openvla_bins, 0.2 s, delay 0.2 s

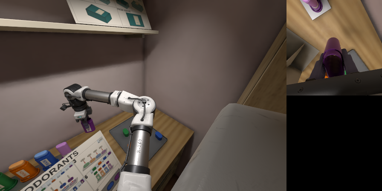R -341 174 585, 0 86 51, -32 -48 82, 35. Base. Head -42 31. Camera 653, 0 -86 -51

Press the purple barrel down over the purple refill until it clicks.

94 142 107 128 112 117 57 128 128 128 128 128
